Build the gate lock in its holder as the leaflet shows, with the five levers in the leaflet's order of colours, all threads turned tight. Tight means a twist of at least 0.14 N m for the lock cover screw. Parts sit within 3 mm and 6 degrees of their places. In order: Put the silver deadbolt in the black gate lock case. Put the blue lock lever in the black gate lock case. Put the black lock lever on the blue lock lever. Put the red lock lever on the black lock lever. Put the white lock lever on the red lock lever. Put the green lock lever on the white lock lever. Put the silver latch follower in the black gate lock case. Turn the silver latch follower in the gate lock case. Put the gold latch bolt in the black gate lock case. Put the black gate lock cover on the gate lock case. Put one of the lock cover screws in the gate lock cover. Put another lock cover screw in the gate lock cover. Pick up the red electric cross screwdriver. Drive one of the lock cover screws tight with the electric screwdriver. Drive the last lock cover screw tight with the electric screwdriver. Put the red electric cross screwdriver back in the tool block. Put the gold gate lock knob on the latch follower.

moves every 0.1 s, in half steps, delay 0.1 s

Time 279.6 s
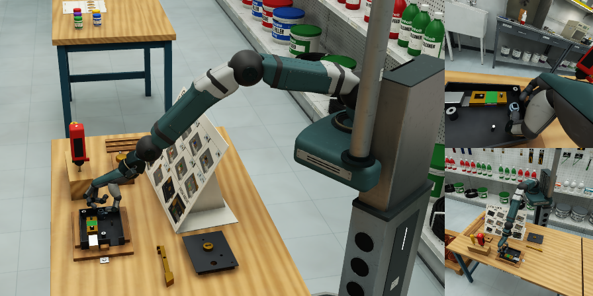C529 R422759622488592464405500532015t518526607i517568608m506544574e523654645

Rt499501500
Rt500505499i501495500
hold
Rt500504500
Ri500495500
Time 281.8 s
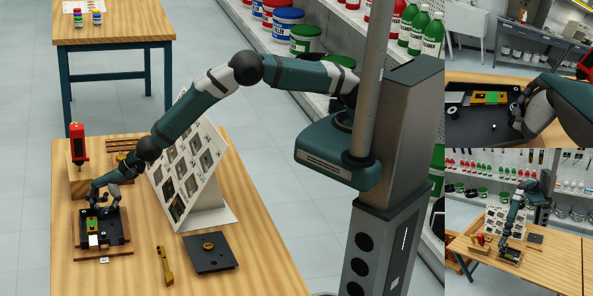C529 R422759622486592462406500533003t518533607i519558608m506544566e523654645

R503502501483516507500
R501500502489510505500
R500500500
hold
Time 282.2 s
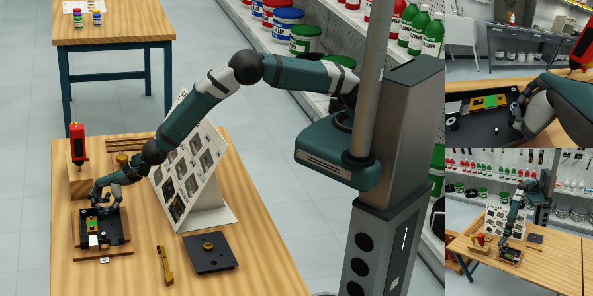C529 R422759622478586454410500543003t518533607i519558608m506544566e523653646

hold
Rt500502499i501496498
Rt500501500i500499500
Rt500499500i500501500
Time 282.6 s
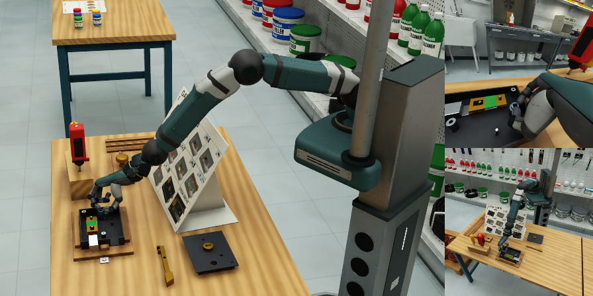C529 R422759622478586454410500543003t518533606i519558608m506544566e523653646

Rt500496500i499503500
Rt500494500i499506500
Rt499493500i499509500m500500504
Rt499496500i499507499m500500506
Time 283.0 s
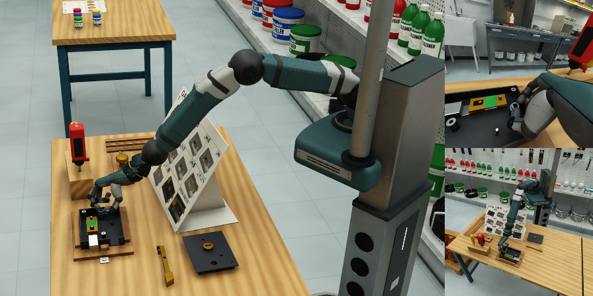C529 R422759622478586454410500543007t518530607i518560608m506544566e523653646

Rm500500506
Rm500500505
hold
R501500502
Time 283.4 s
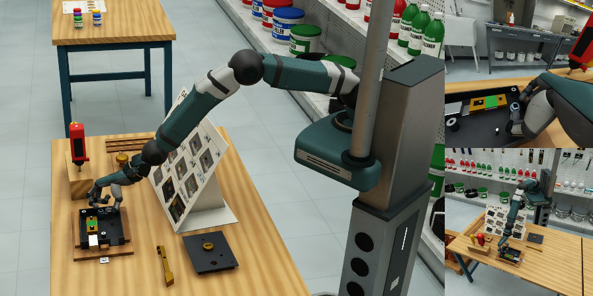C529 R422759622478586454410500543014t517526606i517567607m506543573e523653646

hold
Ri500501501
R500498500
R500488500
R500474500
R500454500
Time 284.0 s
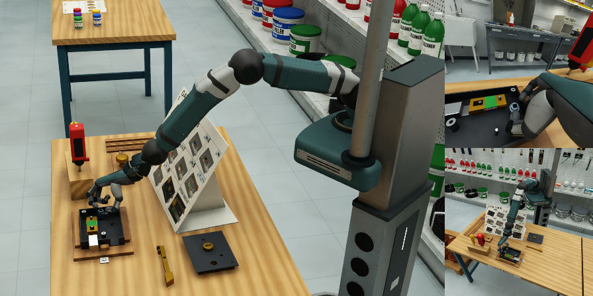C529 R422758622478586454410500543015t517526606i517568608m506543574e523653646

R502444499
R500448500i500500499
R500462500
R500480500
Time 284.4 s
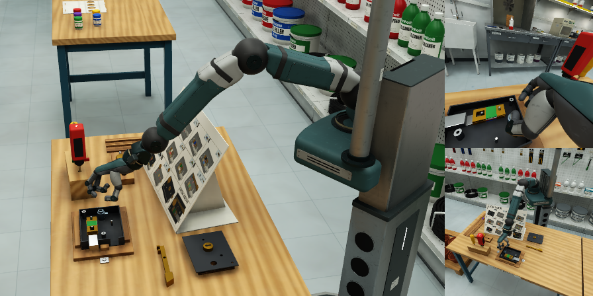C529 R422747622477586454410500544015t517526606i517568608m506543574e526644646

hold
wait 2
Rt500500501i499501502
Rt501494509i498508511
Rt500481516i497522517
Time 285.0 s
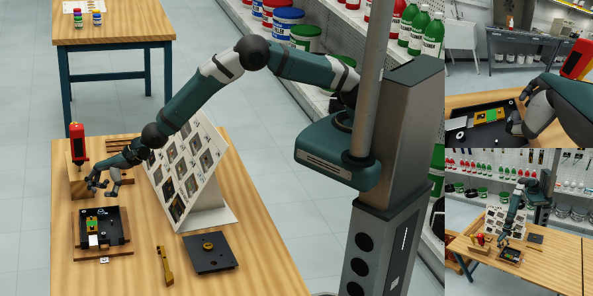C529 R422745622478586454410500543015t517526607i517568608m506543574e526643646

Rt500469516i499530514
Rt500470509i500525506
Rt498479501
Rt498490498i501508499
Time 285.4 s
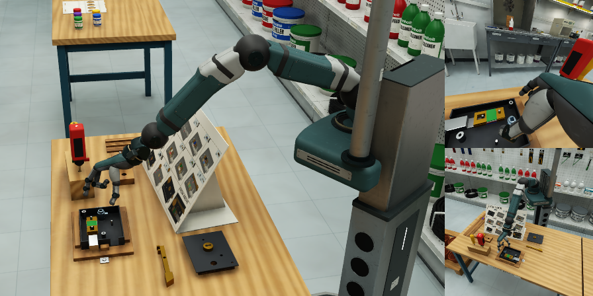C529 R422745622478586454410500543058t518498625i515598625m506543574e526643646

hold
Ri500503499
hold
hold
R508498479502494499500t500512502i500488502
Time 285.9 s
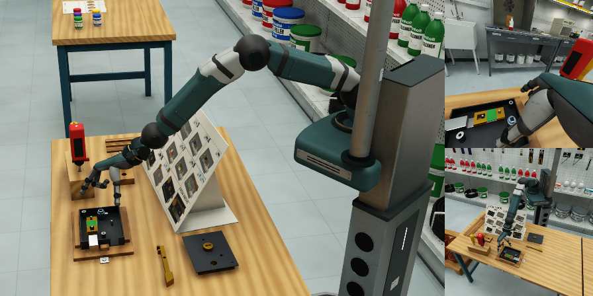C529 R422745622478586454410500543072t516488623i515606624m506543574e526643646

R520498455504488498500t500517502i500482502
R535498424507480497500t500516501i500483501
R548498403510474498500t500511500i500488500
R555498394510472498500t500510500i500488500
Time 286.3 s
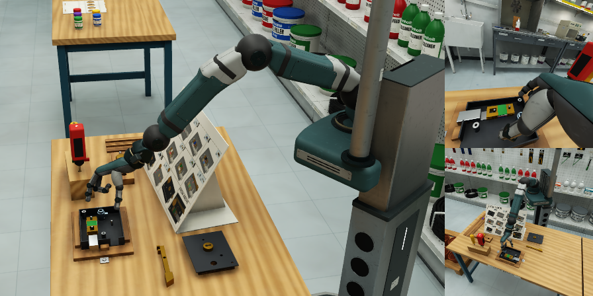C529 R426745613482588455407499536049t516502625i515590625m506543574e528641642

R560498392510472498500t499514500i500487500
R566498394510472498500t500513500
R569498397512470497500t500503500i500498500
R572496398512470497500t500504499i500495499m500500497
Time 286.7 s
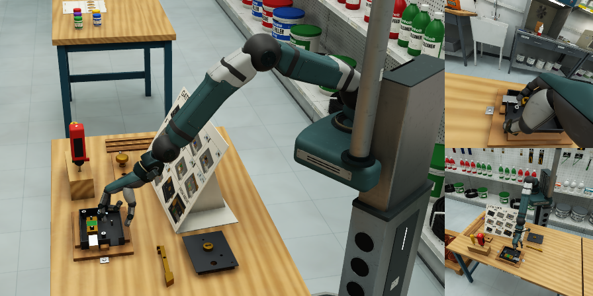C529 R439745591492591460401499516028t515516625i515576625m506543574e532638632

R575498401510470498500t500502500i500498500m500500501
R580498403511470500500t500499500i500500501m500500501
R579498410509470501500t500503500i500497500m500500501
R566498430508478499500t500501500i500499500m500500501
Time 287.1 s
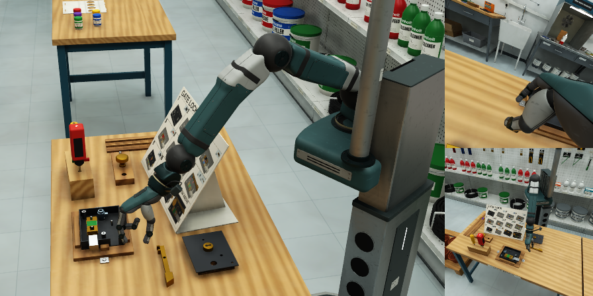C529 R455745571501594467400499493024t515519624i515574625m506543574e538634623

R547498452506484499500i500499500
R524500475
R509500490500498500500i500501500
hold
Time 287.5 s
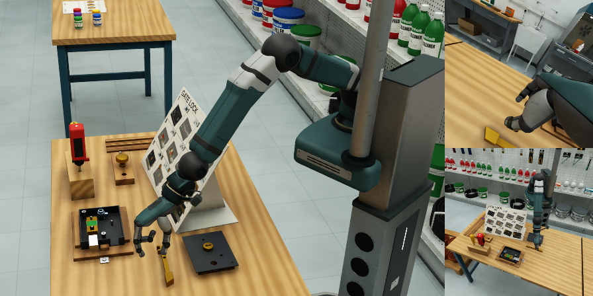C529 R465745561505596472402500481023t515520624i515573626m506543575e542632618

hold
R512512502
R523528503500498500500
R535546507
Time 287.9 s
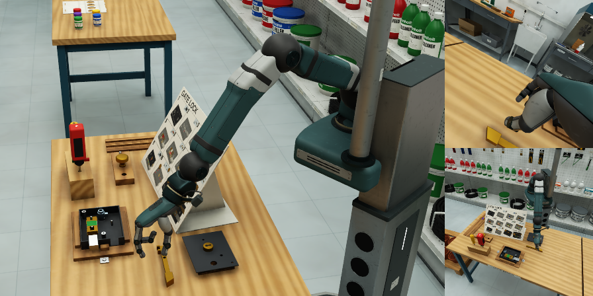C529 R466745561505596471402500481024t515520624i515573625m506543575e542632617

R543560508500498500500
R535560507500498500500
R523552503500498500500
R512540502
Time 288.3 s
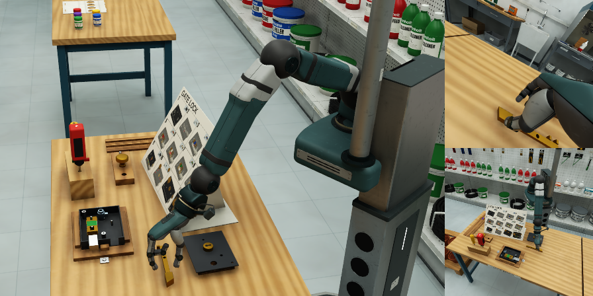C529 R474757562506596471402500479024t515520624i515573625m506543575e541636615

R504528500
R500514500
hold
hold
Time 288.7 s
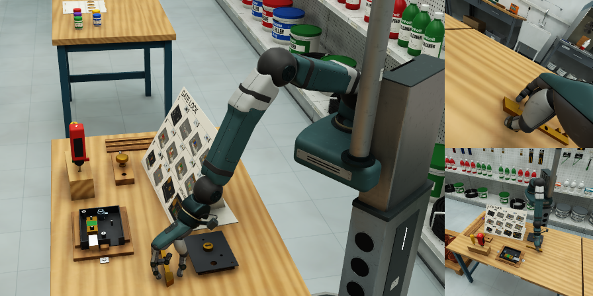C529 R475763562506596471402500478024t515520624i515573625m506543575e540641614

hold
Rt500505500i500495500
hold
Rt500505500i500495500
Rt500505500i500495500
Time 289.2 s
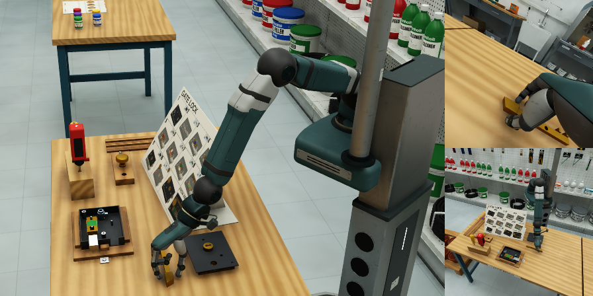C529 R475763562506596471402500479018t515524624i515569626m506543575e540641614

Rt500504500i500495500
Rt500504500i500495500
Rt500504500i500494500
Rt499504500i500494500
